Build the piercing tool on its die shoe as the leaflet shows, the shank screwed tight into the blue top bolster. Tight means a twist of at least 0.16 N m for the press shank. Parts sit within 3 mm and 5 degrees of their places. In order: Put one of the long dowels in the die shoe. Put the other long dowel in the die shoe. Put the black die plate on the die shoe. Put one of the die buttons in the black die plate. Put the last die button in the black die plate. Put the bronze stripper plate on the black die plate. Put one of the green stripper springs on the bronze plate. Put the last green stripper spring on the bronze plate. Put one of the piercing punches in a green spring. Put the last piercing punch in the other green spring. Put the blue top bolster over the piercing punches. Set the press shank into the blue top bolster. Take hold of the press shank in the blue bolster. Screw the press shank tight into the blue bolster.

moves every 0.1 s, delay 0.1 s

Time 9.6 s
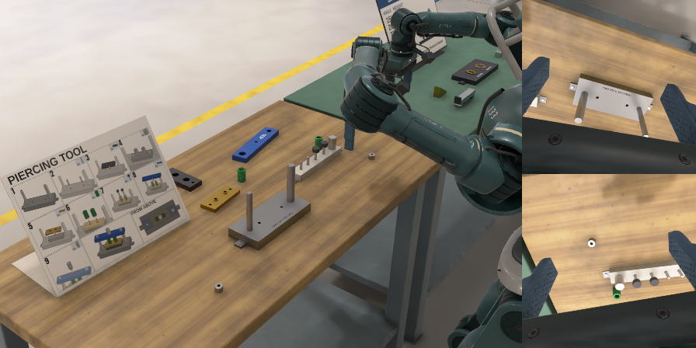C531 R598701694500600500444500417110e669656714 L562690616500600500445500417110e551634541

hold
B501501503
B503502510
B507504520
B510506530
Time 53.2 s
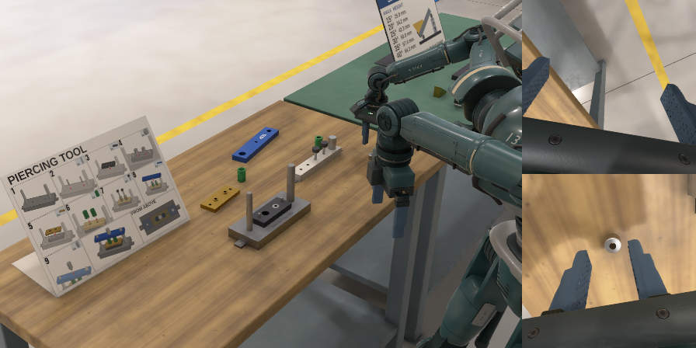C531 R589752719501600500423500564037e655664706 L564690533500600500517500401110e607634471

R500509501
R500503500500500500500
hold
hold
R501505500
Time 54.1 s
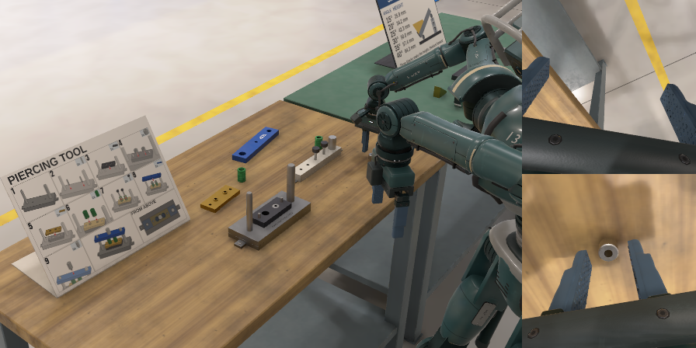C531 R589759720500600500422500563037e652665707 L564690533500600500517500401110e607633471

hold
hold
R500500500
R500500500500500500463
hold
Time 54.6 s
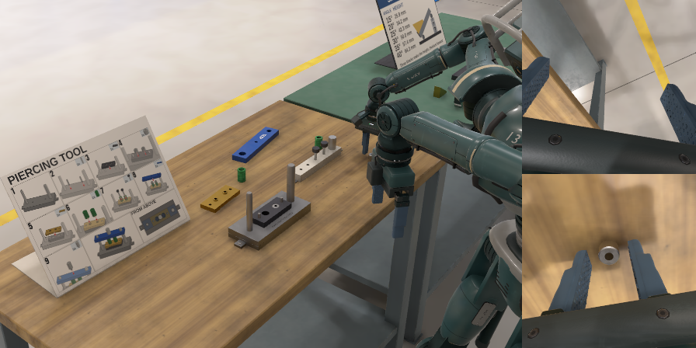C531 R589760720499600500422499563037e652665707 L564690533500600500517500401110e607633471

R500500500
hold
hold
hold
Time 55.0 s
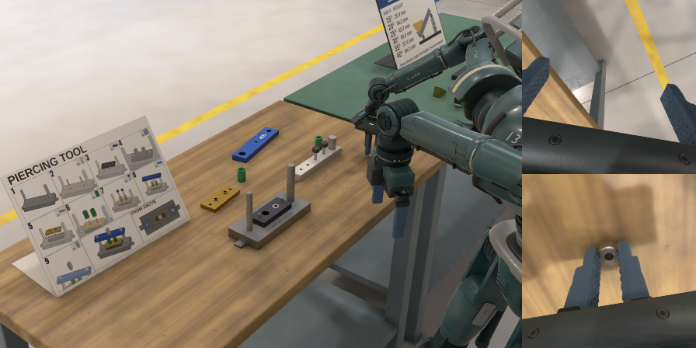C531 R589760720499600500422499563018e652665707 L564690533500600500517500401110e607633471

R500499500
R500493500
R498486498
R490478489
R481473479e496502501
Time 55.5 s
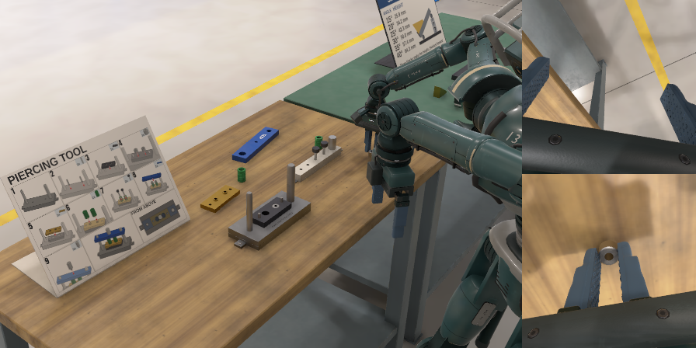C531 R589756719499600500422499563018e653664707 L564690533500600499517499401110e607633471

R473474470e488505503
R468479464e480505504
R466482462e473505504
R466482461e470508504
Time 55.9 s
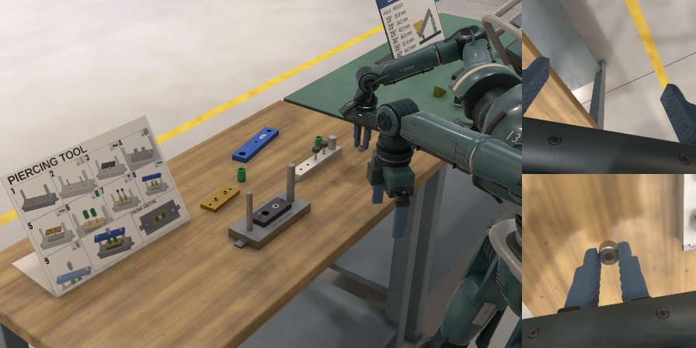C531 R577746706499600501422499563018e649665708 L564690533500600499517499401110e607633471

R466481461499500500500e468509503
R465481462
R466483462
R465481461
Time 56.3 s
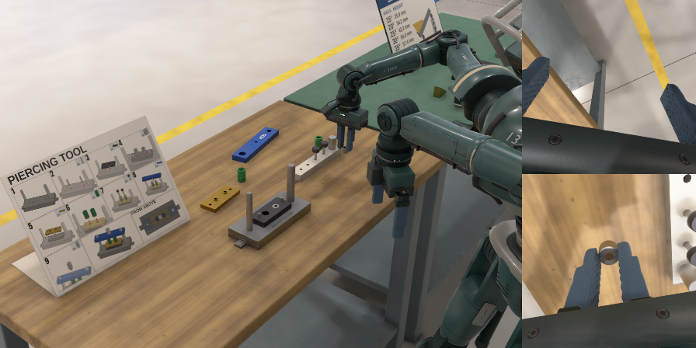C531 R562738690500600500422500563018e635669709 L564690533500600499517499401110e607634471

R466482462
R466482462
R466482462
R465481461
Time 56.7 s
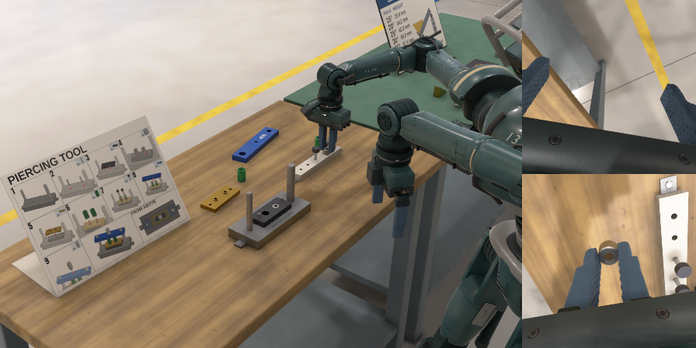C531 R547730674500600500422500563018e617673707 L564690533500600499517499401110e607634471

R466481462e454502482
R466481462
R466481462
R466482461
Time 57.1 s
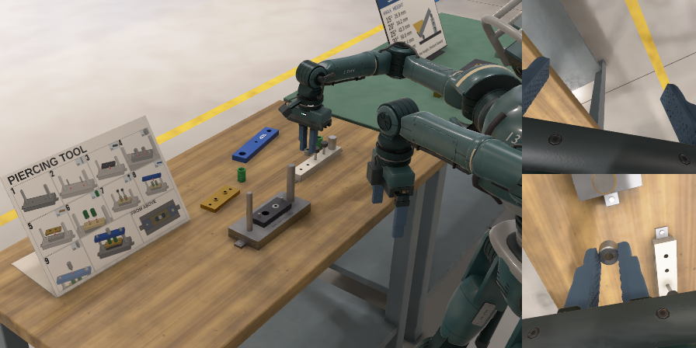C531 R533723658500600500422500563018e598674700 L564690533500600499517499401110e607633471

R466482461
R466482461
R466484462
R467490462
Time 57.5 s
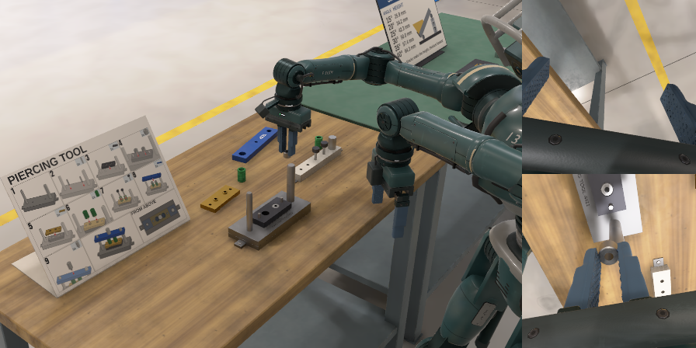C531 R518715642500600500422500563018e580673686 L564690533500600499517499401110e607634471

R471509467
R477529475
R487546487
R495553496
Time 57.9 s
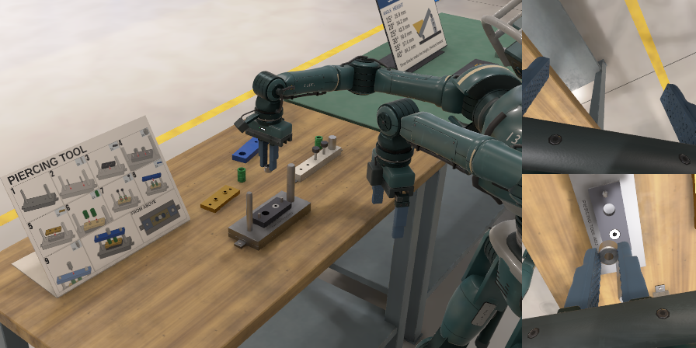C531 R507721629500600500422500563018e569674672 L564690532500600499517499401110e607634471

R499554500
R500549501
R500536500
R500522501
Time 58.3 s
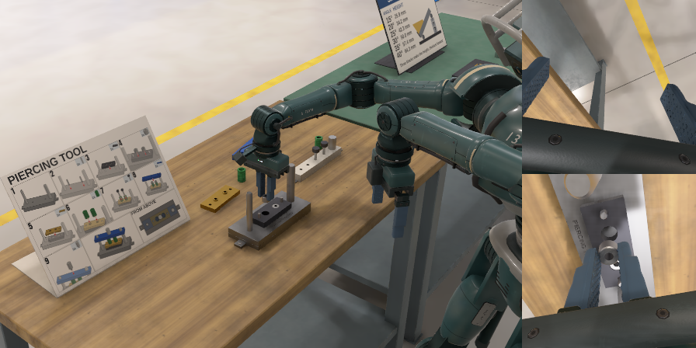C531 R506742629500600500422500563018e569683670 L564690533500600500517499401110e607634471

R500510500
hold
hold
hold
R500504500
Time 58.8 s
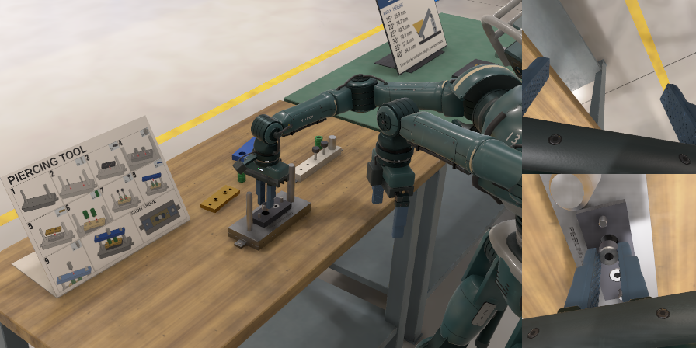C531 R506746628499600500422499563018e569685670 L564690533500600500517500401110e607634471

R499508500
R499509500501500499500
R500507500
R500506500
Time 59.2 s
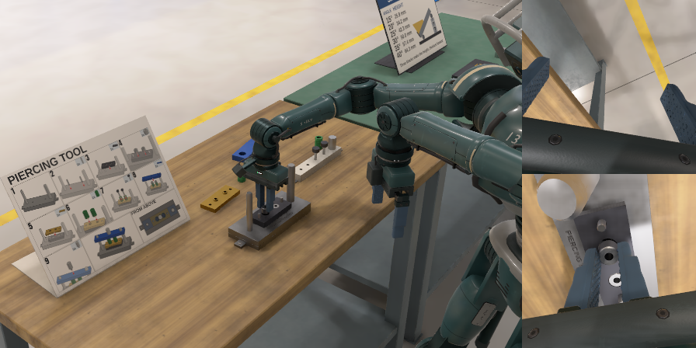C531 R506749629500600501422500563018e569686669 L564690533500600500517499401110e607634471

R500505500
R500503500
hold
hold
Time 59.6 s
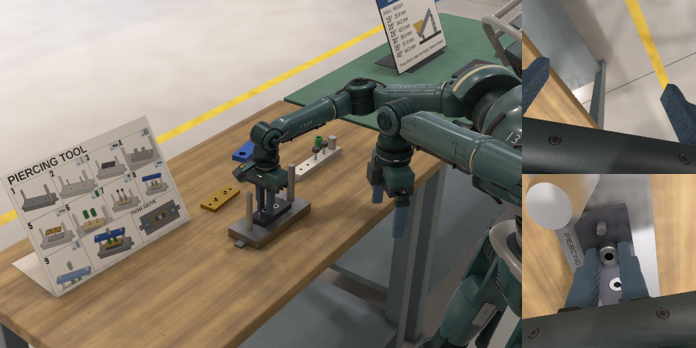C531 R506751629500600501422500563018e568687668 L564690533500600500517499401110e607634471

R500502500
R500504500500500500510
hold
R500501500
hold
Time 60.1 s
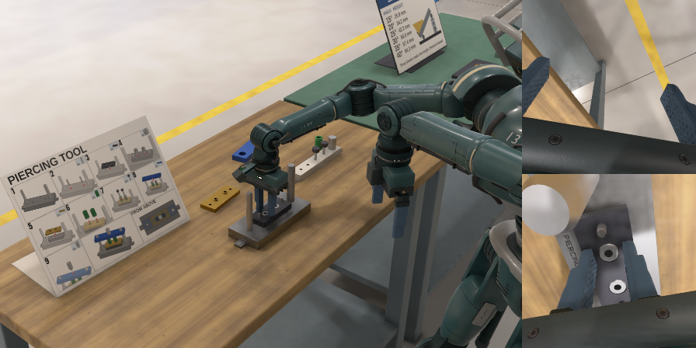C531 R506752629500600501422500563028e568687668 L564690533500600500517499401110e607634471

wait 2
R500493500e500493502
R500484500
R500469500
R500458499
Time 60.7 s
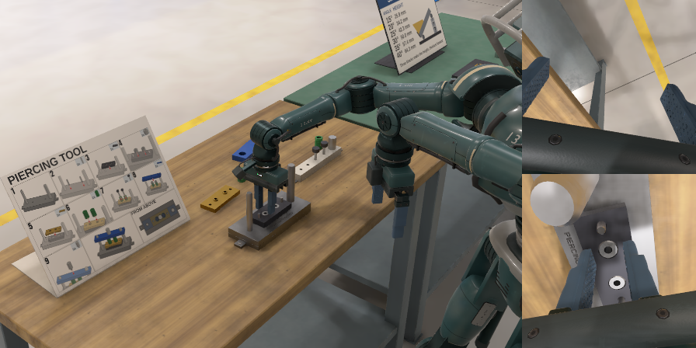C531 R506749629500600501422499563028e568685669 L564690533500600500517499401110e607634471

R500452500
R501454500
R501464500
R500478500
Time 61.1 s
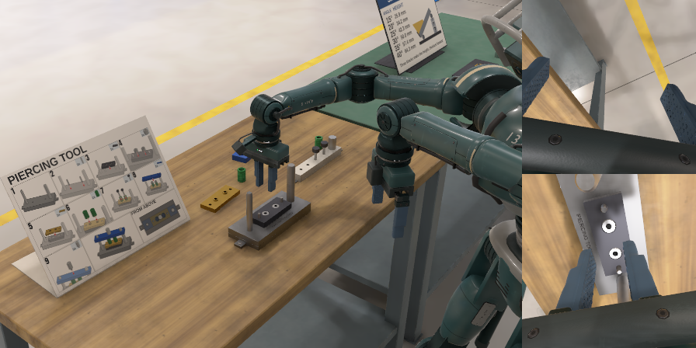C531 R506730628500600501422499563028e568678670 L564690533500600500517500401110e607634471

R500490500
hold
hold
hold
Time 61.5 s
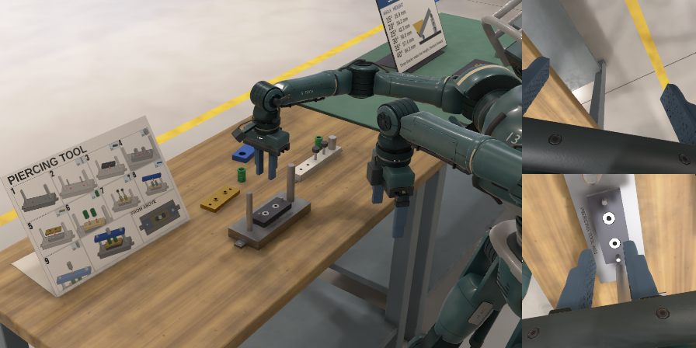C531 R506724628500600501422499563028e568675670 L564690533500600500517499401110e607634471

B501498502
B501493507
B502486514
B504479521
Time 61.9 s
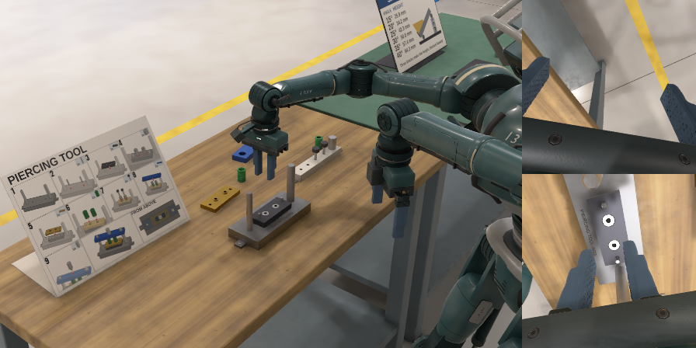C531 R505724628500600501421499562028e567675670 L564690533500600500518500402110e608634472

B505473527
B506469531
B506467533
B506467533
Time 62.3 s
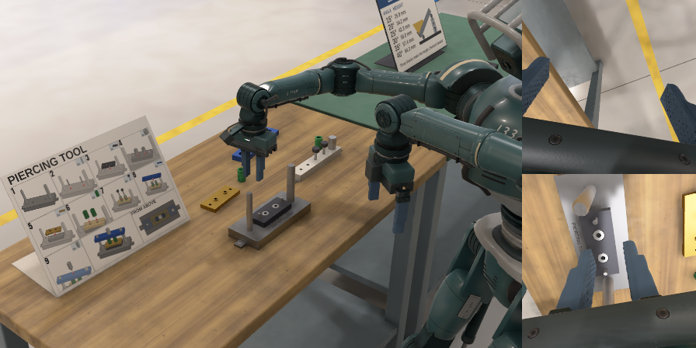C531 R497724627500600501416500555028e556675673 L564690537500600500526500403110e612634478

B506468531
B506472528
B504477523
B503484516
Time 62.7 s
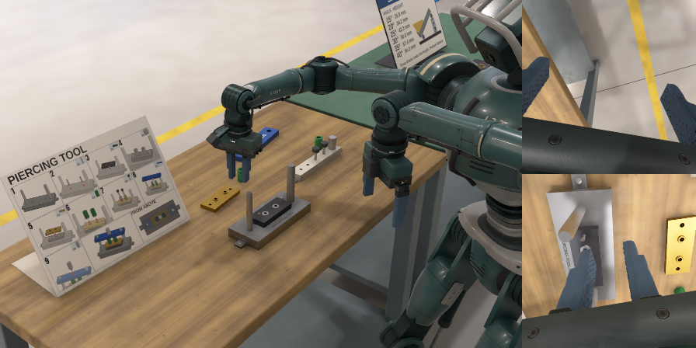C531 R488724625500600501412500547028e543675676 L563690541500600499535499406110e616634487

B501492509
hold
hold
hold
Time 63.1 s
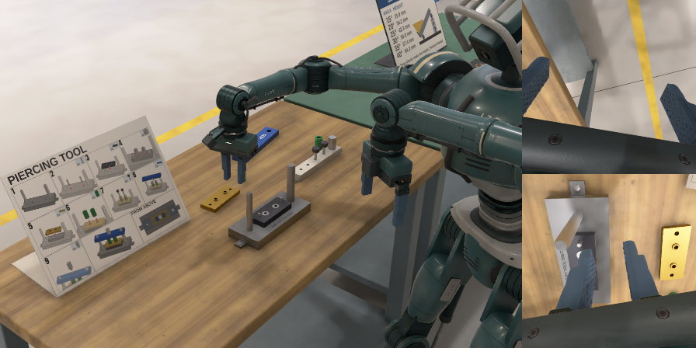C531 R486724624500600501411500545028e538675677 L563690542500600500537499407110e618634490

hold
hold
R499494502500500500540
R497490507500501500540
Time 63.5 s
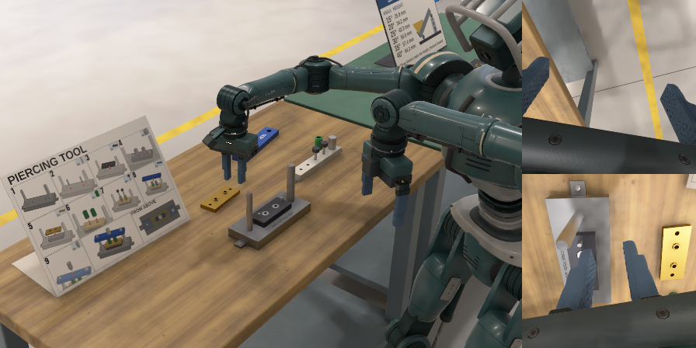C531 R486724624500600501411500545028e538675677 L563690542500600500537499407110e618634490

R492502519500502500540
R487520531500503500532
R484532539500503500500
R483535540500504500500
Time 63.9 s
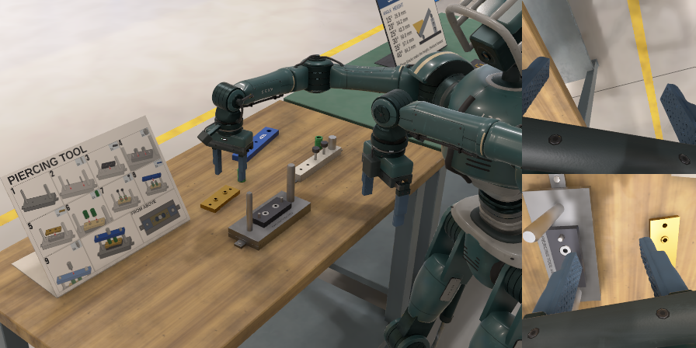C531 R482728633500600501412500548063e539676680 L563690542500600500537500407110e618634490

R483536540500504500500
R483536539500504500500
R485537536500503500500
R487536531500503500500
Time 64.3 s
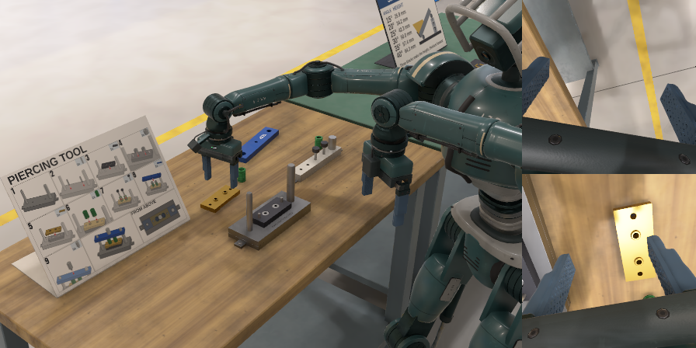C531 R475743650501600501415500553072e541681684 L563690542500600500537500407110e618634490

R492529519
R497521508
R499511501500500501500
hold
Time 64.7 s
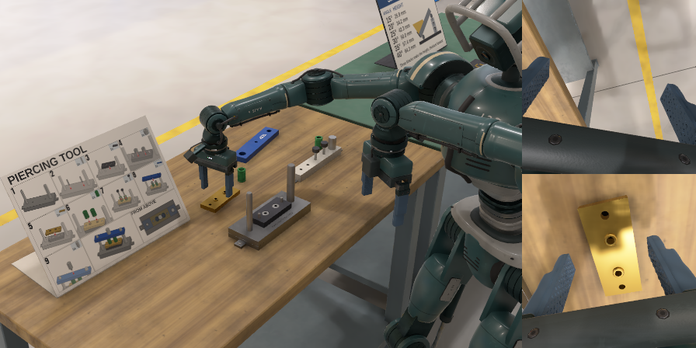C531 R473754657501600500416500555072e542686683 L563690542500600500537500407110e618634490

hold
hold
R502502504
R504505508
R505512510
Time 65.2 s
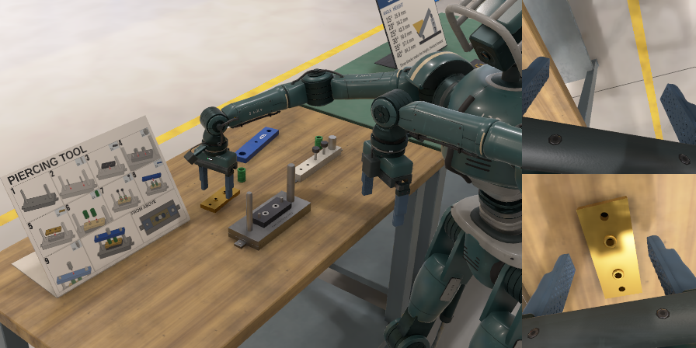C531 R473755657500600500416500555072e542687683 L563690542500600500537500407110e618634490

R504518509
R502518505500501500500
R501513502
hold
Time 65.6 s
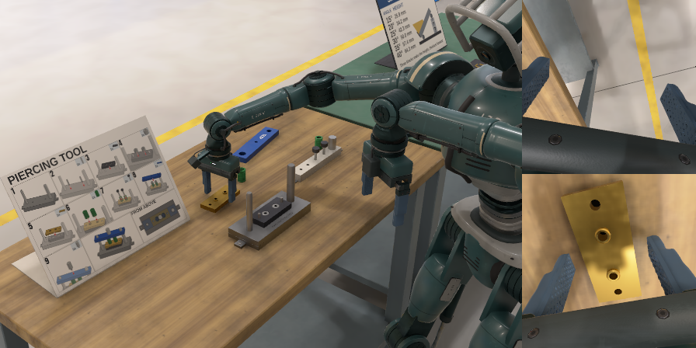C531 R474761661500600500417500555072e543689685 L563690542500600500537499407110e618634490

R500502500
hold
hold
R500500500500500500460
R500500500500500500460
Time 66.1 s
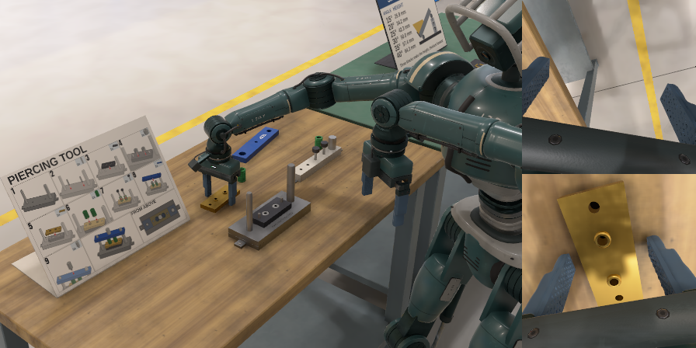C531 R475762661500600500417500555072e543690685 L563690542500600500537500407110e618634490

R500500500500500500460
R500500500500500500460
R500500500500500500460
R500500500500500500490
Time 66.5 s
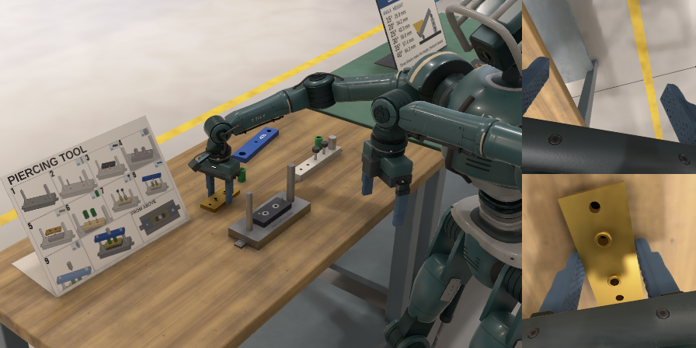C531 R475762661500600500417500555050e543690685 L563690542500600500537500407110e618634490

R500499500500500500490
R500494500500500500490
R501487499
R507476494
R514469487499501500500
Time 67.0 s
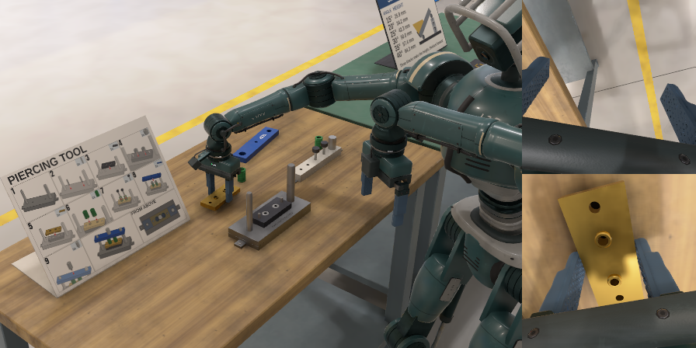C531 R475760661500600500417500555050e544689686 L563690542500600500537499407110e618634490

R524468480500503500500
R530472475500503500500
R534475472500503500500
R534478472500504500500
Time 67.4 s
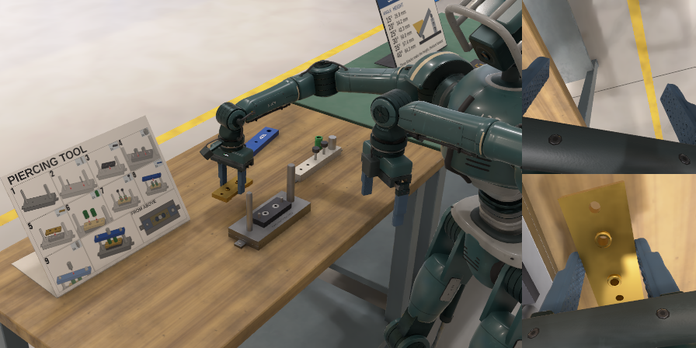C531 R486748652500600500419500558050e546684693 L563690542500600500537499407110e618634490

R533483473
R529489476499503499500
R518499484
R507507493
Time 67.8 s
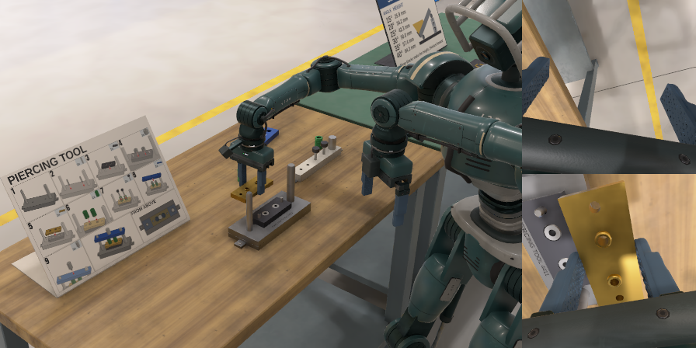C531 R498743641500600500422500562050e548683696 L563690542500600500537499407110e618634490

R502507498500500500500
R500501500
hold
hold
R506498496
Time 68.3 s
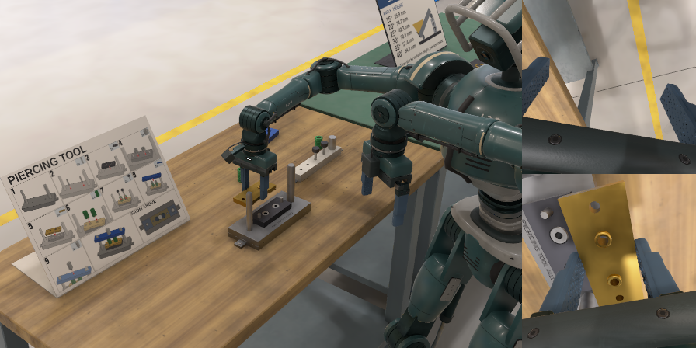C531 R499745640500600500422500562050e548684696 L563690542500600500537499407110e618634490

R513499490
R522500484
R526501481500501500500e499499499
R520504486
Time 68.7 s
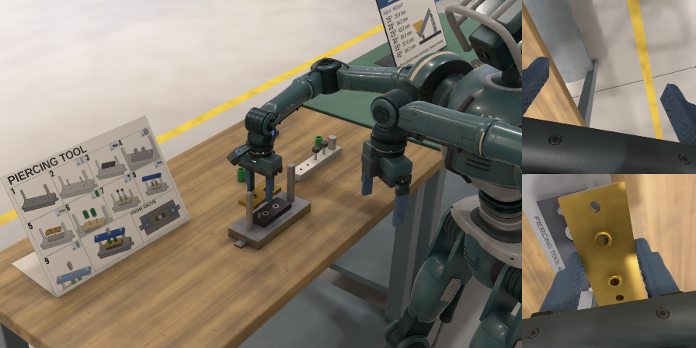C531 R504745637500600500422500562050e549684696 L563690542500600500537499407110e618634490

R510506493
R503506498
R500504500
R500502500
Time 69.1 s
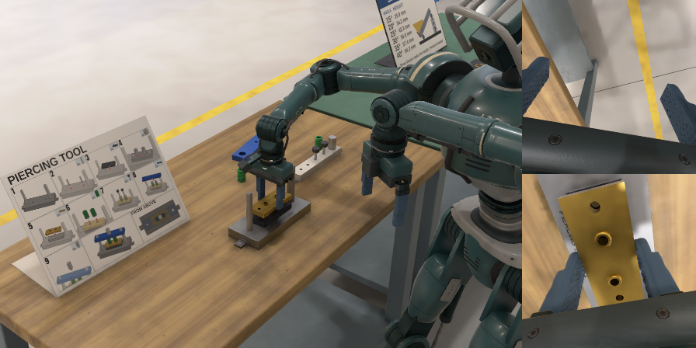C531 R509748633500600500422500563050e549685696 L563690542500600500537499407110e618634490

hold
R500498500
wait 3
R500500500
R500502500
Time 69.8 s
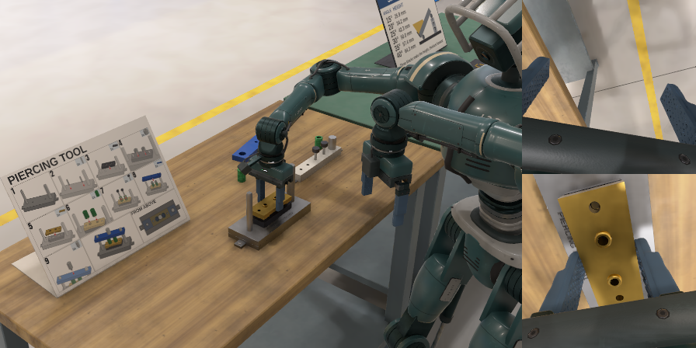C531 R509749633500600500422500563050e548685696 L563690542500600500537499407110e618634490

R500504500
R500505500500500500510
hold
hold
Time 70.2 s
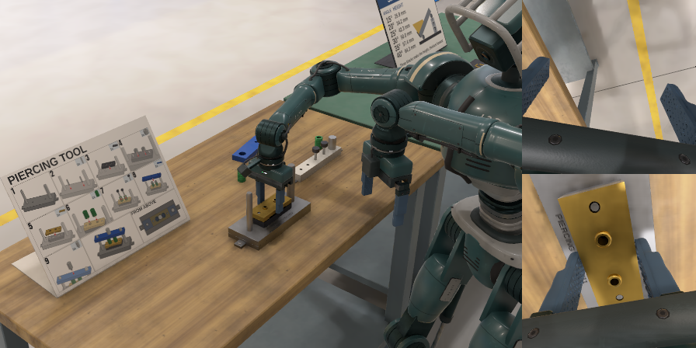C531 R509751633500600500422500563054e548686696 L563690542500600500537499407110e618634490

hold
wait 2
R501494500
R500487501
R496478510
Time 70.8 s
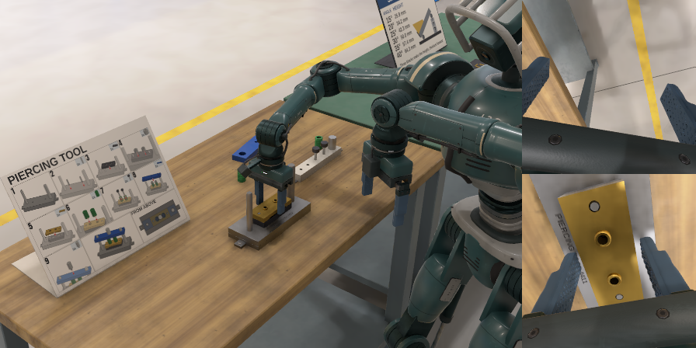C531 R509750633500600500422500563060e549685696 L563690542500600500537499407110e618634490

R492476521
R487484534
R484495544500500500483
R482501548
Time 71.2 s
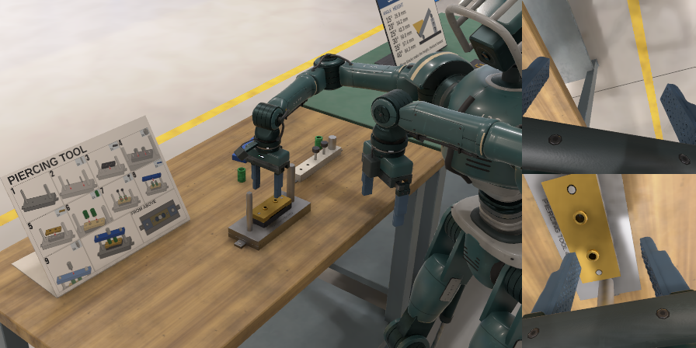C531 R506742641500600500422500563060e551682701 L563690542500600500537500407110e618634490

R482502549
R482502549
R482502548
R482502548
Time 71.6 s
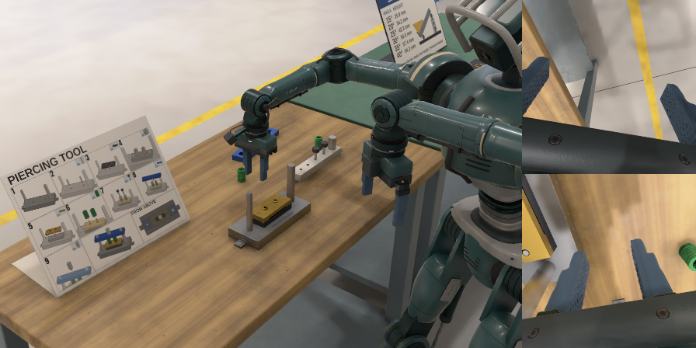C531 R499743662500600500422500563043e557681708 L563690542500600500537500407110e618634490

R482503548
R483506545
R485510538e500498500
R491513523
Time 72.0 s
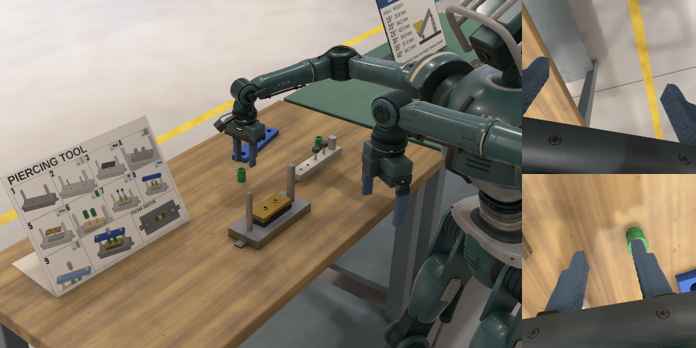C531 R491744682500600500422500563043e560680710 L563690542500600500537500407110e618634490

R496513509
R499509501
R500503500
hold
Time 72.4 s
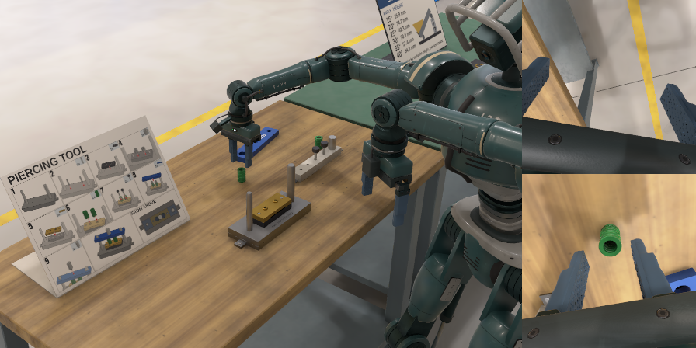C531 R489749688500600500422500563043e559681710 L563690542500600500537500407110e618633490

hold
R501505501
R501510502
R501517502
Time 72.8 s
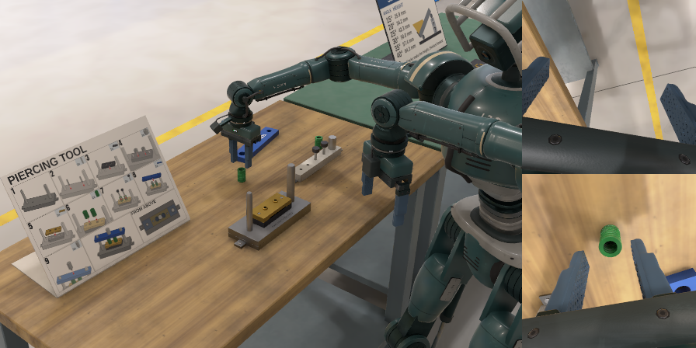C531 R489750688500600500422500563043e559681710 L563690542500600500537500407110e618633490

R500520500
R500518500
R500512500
hold
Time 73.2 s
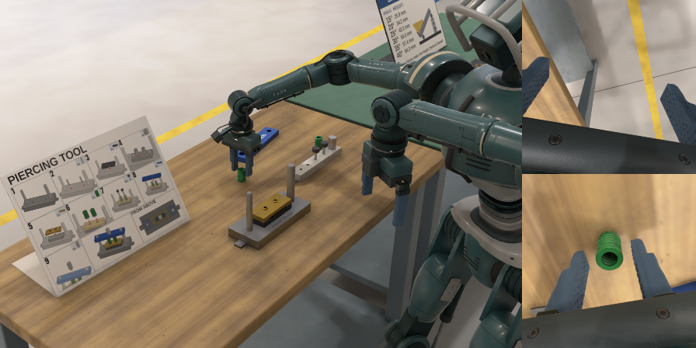C531 R489757688500600500422500563043e559683709 L563690542500600500537500407110e618633490

hold
hold
R499500500
R500500500500500500460
R500500500500499500460
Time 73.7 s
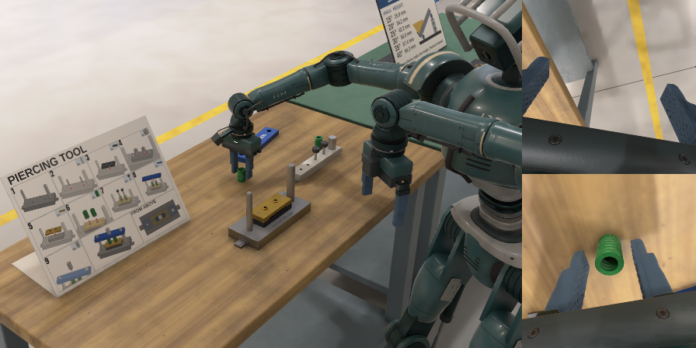C531 R489758688500600500422500563043e559683709 L563690542500600500537500407110e618633490

R500500500500500500463
hold
hold
hold
